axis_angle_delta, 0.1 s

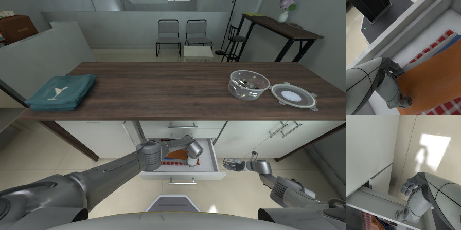R 453 -410 469, 38 91 -17, -7 -16 -99, 52, tips 13 17 134, 25 85 135, 6 85 135, -11 85 131. L 487 -128 477, 64 -5 -77, 77 -6 64, 59, tips 12 -13 134, 24 -89 135, 6 -89 136, -11 -89 131. Base. Head 0 49. Camera 132 -3 1379, 66 0 -75, 0 -100 0

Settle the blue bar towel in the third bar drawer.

right position: 0.0 0.0 0.0; gripper: 5.2; thumb: 0.0 -0.1 0.0; index: 0.0 0.1 0.1
left position: 0.6 0.0 0.0; rotation: 0.06 -1.00 -0.02 1.0; gripper: 5.9; thumb: 0.0 0.0 0.0; index: 0.0 0.0 0.0; middle: 0.0 0.0 0.0; ring: 0.0 0.0 0.0
base: 0.0 0.0 0.0
head: 0.1 0.0
